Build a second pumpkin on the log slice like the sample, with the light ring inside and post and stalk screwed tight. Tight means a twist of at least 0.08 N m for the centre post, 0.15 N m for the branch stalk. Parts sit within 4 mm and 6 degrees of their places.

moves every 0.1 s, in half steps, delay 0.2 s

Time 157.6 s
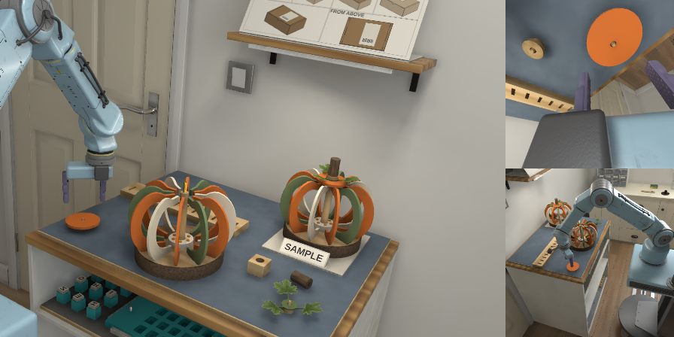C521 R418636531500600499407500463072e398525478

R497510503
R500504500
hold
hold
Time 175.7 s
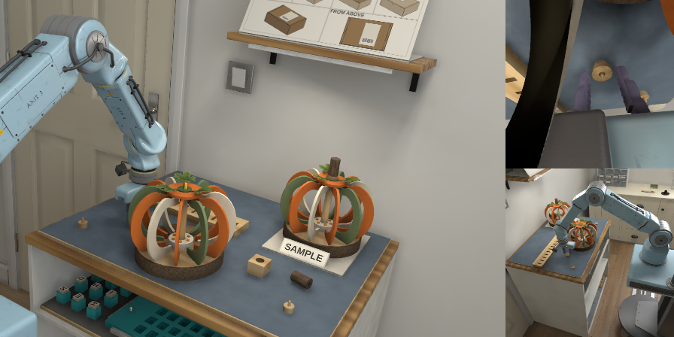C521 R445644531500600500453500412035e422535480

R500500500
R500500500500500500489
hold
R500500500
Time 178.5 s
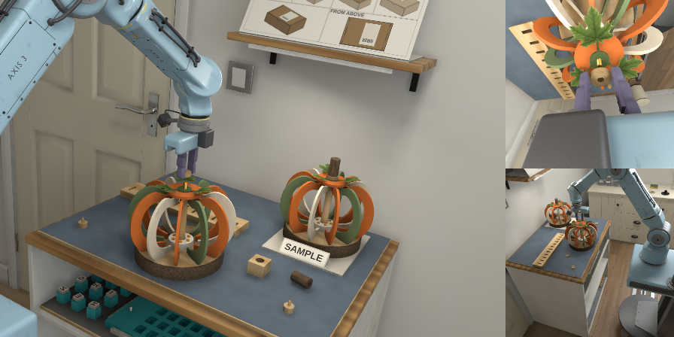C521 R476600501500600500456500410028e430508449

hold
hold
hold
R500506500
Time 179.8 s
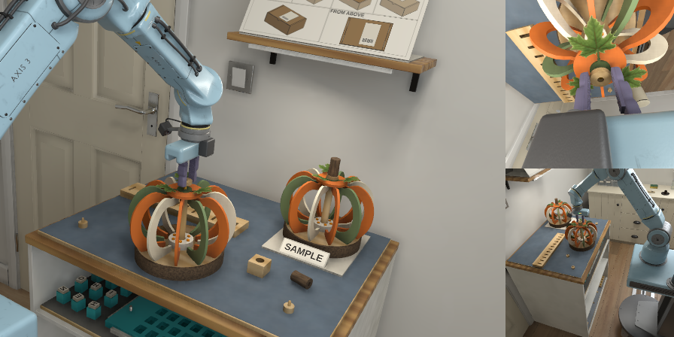C521 R477604501500600500456500410028e432509450

hold
hold
R500500500500500500510
R502500501500500500505
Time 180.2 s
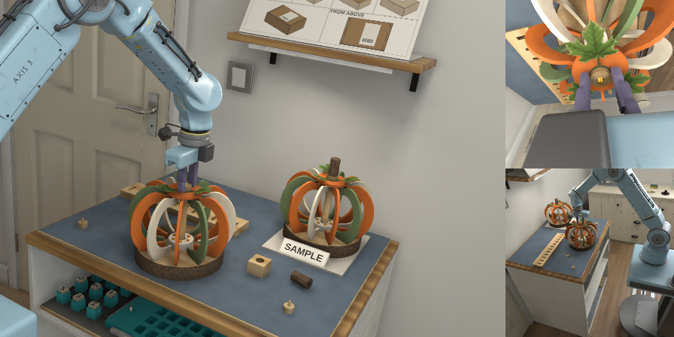C521 R477607501500600500456500410028e432510451

hold
R500498500
R500492500
R502482501
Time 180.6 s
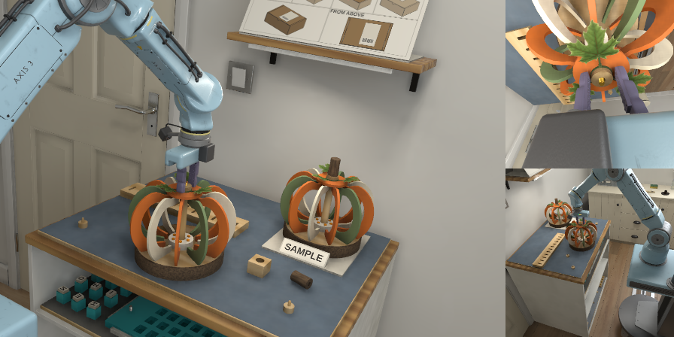C521 R477607501500600500456500410033e432510451

R506464501
R516450498499502497500
R548458491498506495500
R580478484494510493504
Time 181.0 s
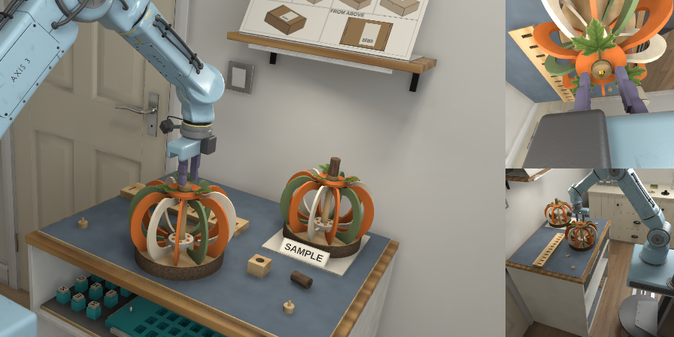C521 R478601501500600500456500410033e432509450

R609502477493514490500
R620520478494516489500
R616544478494516489500e566560519
R607566476492516490500
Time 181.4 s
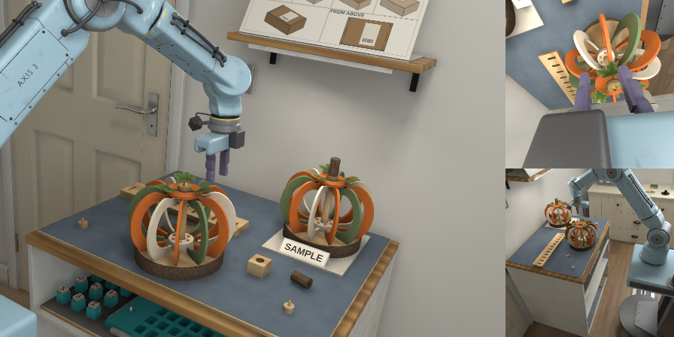C521 R497598498506600496448500414037e436512450

R598584478493514490500
R592592480493512490500
R591596480493512490500
R590594481495512491500
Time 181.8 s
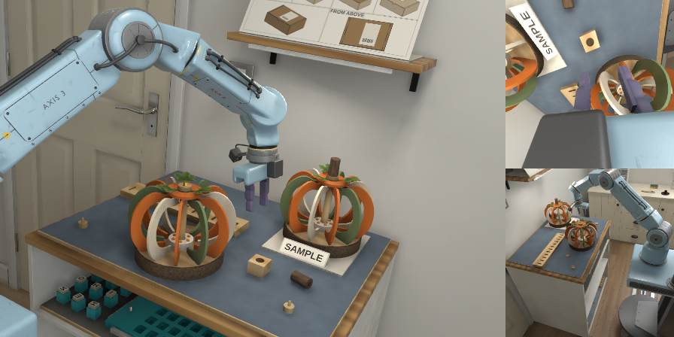C521 R522615492513599489438499421037e454532457

R583588483495512491500
R573580485494510493500
R552564491495506496500
R529546494499504497500
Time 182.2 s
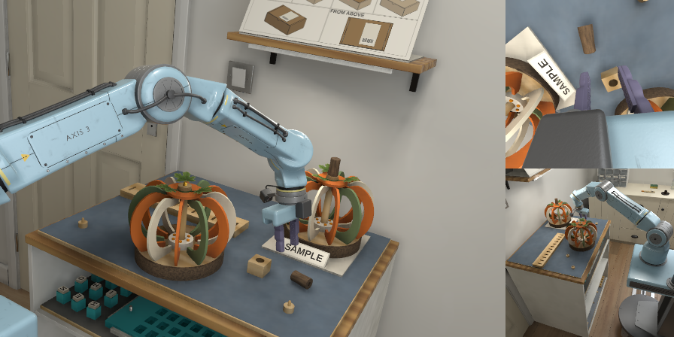C521 R539632489517597484432499427037e464549459

R512526497
R504512500
hold
R499502502
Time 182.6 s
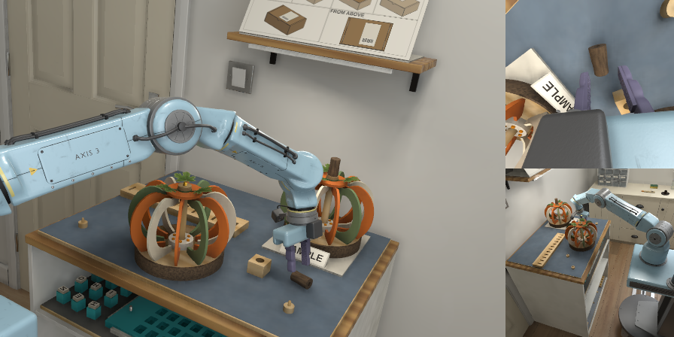C521 R545640488518597482430500428037e469562459

hold
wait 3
R499514497498500499500
R500530496498498499500
R498536495
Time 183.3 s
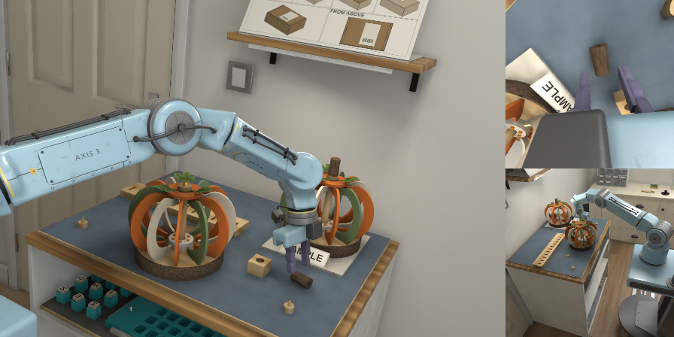C521 R545641488518597482430500428037e469563459

R496532494
R496518498
hold
R500500500
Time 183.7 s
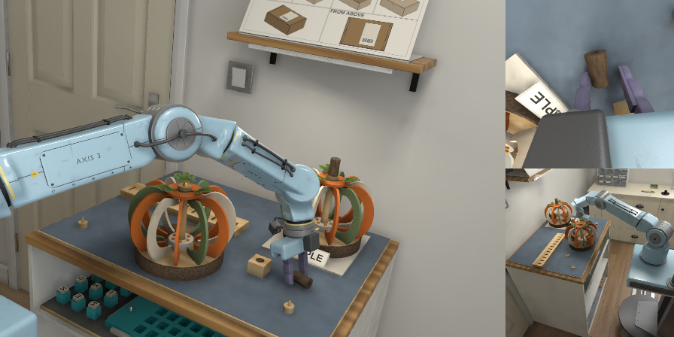C521 R544648487519597481431499428037e470565460

R501500498500500500482
R500500500
hold
hold
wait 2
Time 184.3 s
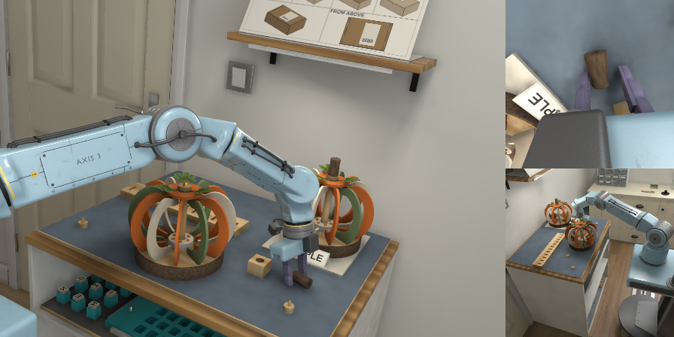C521 R544648487519597482431500428037e470566460

hold
hold
hold
R500500500500500500494
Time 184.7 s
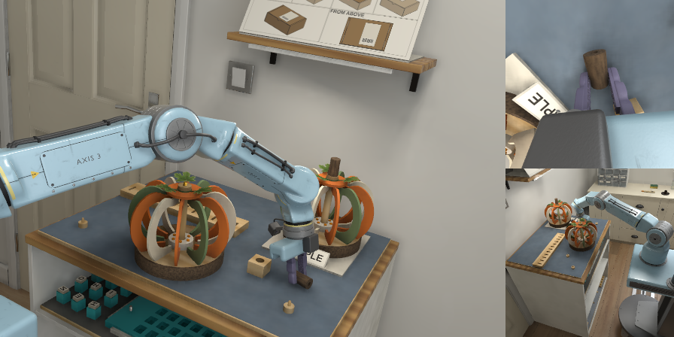C521 R544648487519597482431499428024e470566460

hold
hold
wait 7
R500486500
R498472499500498500500
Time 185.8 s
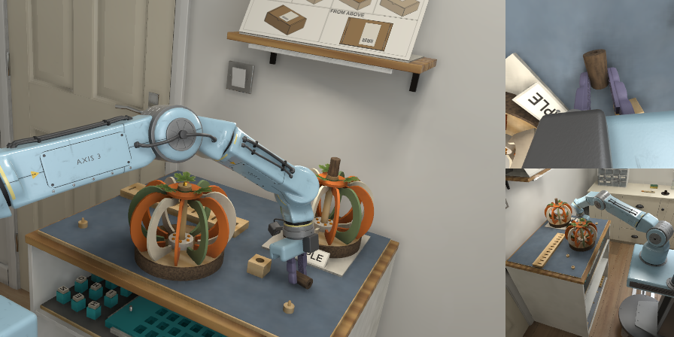C521 R544648487519597482431499428024e470566460

R490456502503490503500
R480448506507476510500
R463440509511456518500
R446432513516436527500
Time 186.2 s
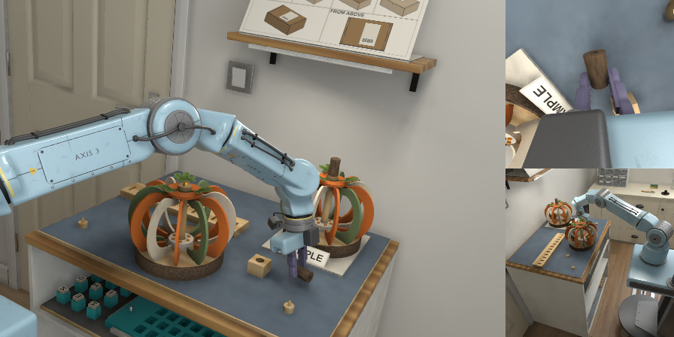C521 R543643487518597483433499425024e469561459

R435428512516426533500
R431426511511420538500
R428424509503418541500
R429424507499420541500
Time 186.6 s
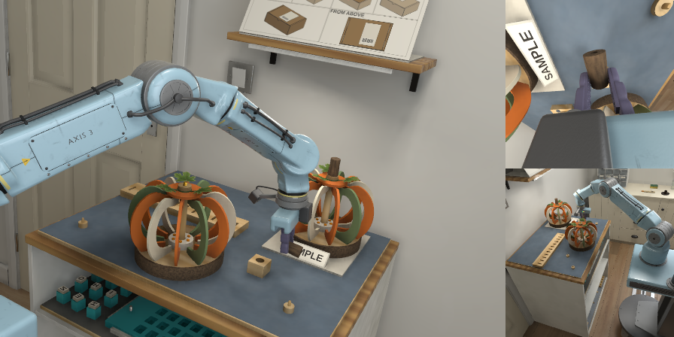C521 R532629489504600498471499404024e468544450

R434428505493424539500
R437432502488426536500
R442438502483430532500
R446442502480434528500
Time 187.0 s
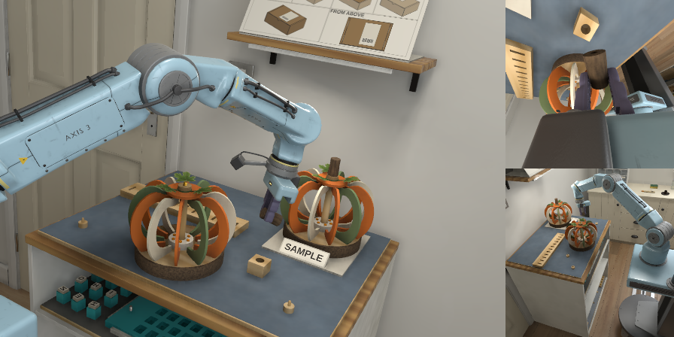C521 R517612491477597492531499405024e467540447

R449444501478436525500
R448450498472434523500
R445456499469430519500
R445464501467426516500
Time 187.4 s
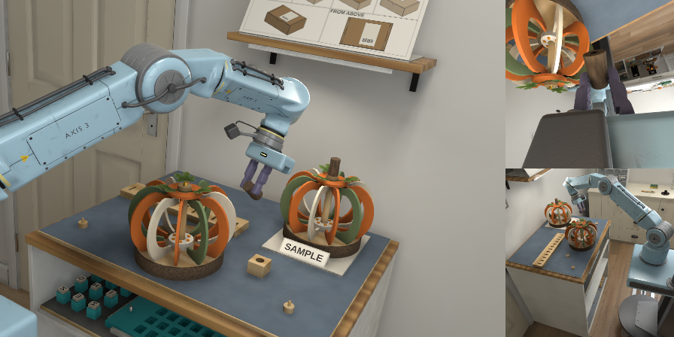C521 R505599491468588465574500432024e463541454

R445470501461420513500
R446478504457418507500e422462537
R447486507456416500500e420454525
R448492507458414492500e418450516
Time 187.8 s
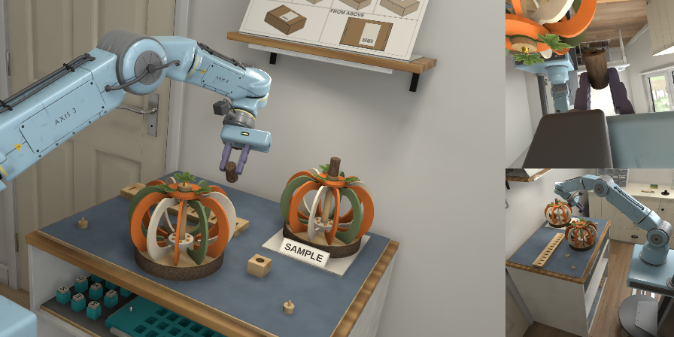C521 R493590491487572432598500482024e449536464

R449500510460416486500e421452510
R450508514464420482500e427460506
R455514517472428480500e439470503
R463518514479440484500
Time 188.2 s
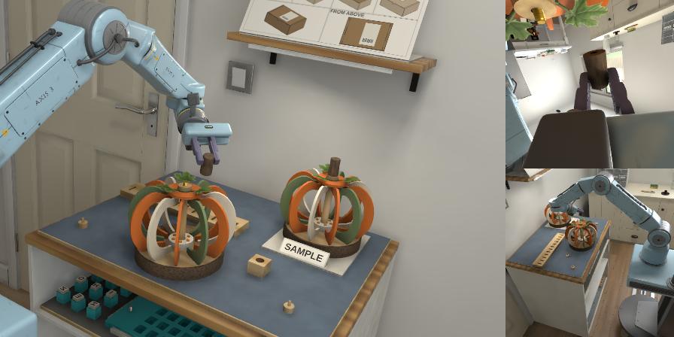C521 R482589492540545420590500545024e432526468

R476518509488462488500
R488518503494480493500
R497514501
R500506500
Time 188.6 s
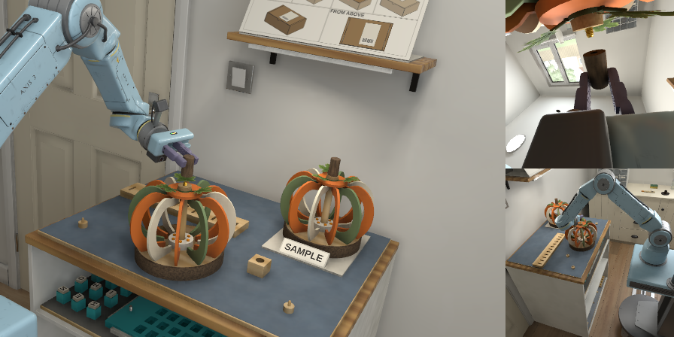C521 R474592495576526440562500578024e422521469

hold
hold
R500504500
R500506500
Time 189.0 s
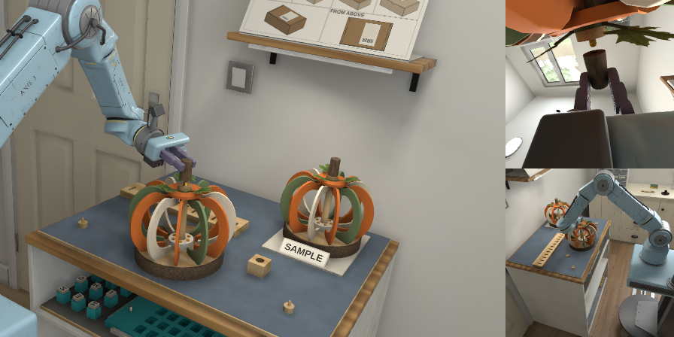C521 R474594495578525442560500580024e422522470

R500508500
R500510500
R500510500
R500510500
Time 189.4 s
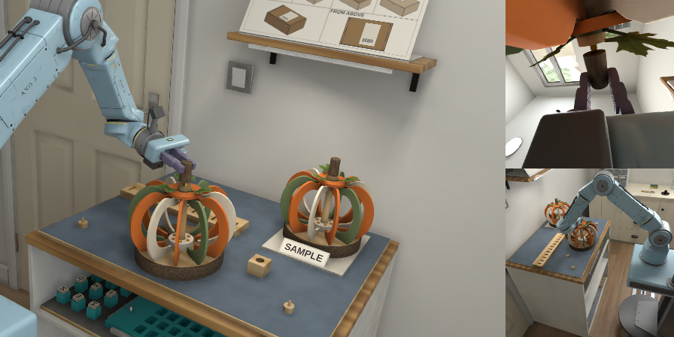C521 R474595495578525442560500580024e422523470

hold
hold
hold
R500506500500500500514
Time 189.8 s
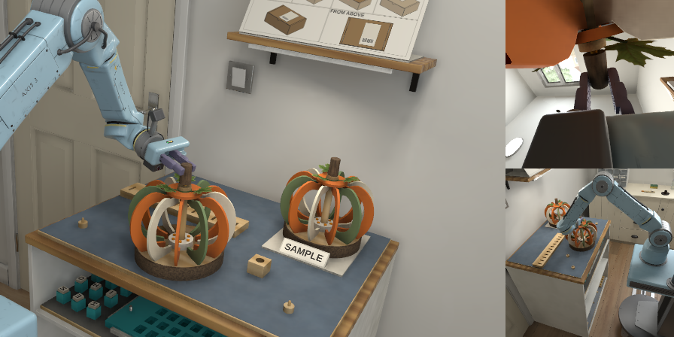C521 R474596495578525442560500580024e422523471

hold
hold
hold
R500500500500498500500
R499498497505492509500
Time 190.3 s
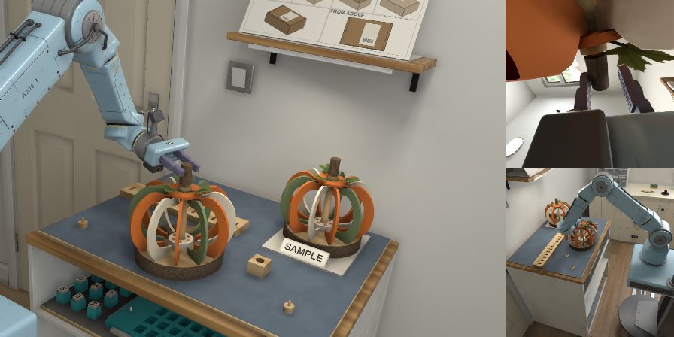C521 R474597495578525442560500580038e422524471

R501496494513484519500
R506498492520472533500
R508504493525462546500
R507506494524456553500e545436391
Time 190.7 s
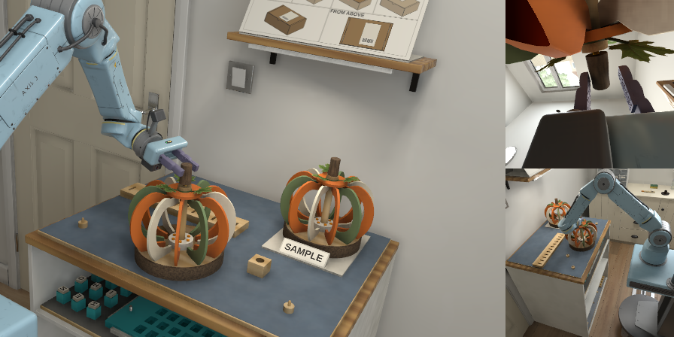C521 R474597494579532448555500584038e424520467

R507508499521456556500
R507510503515456559500
R505508502510456560500
R505506502507458556500
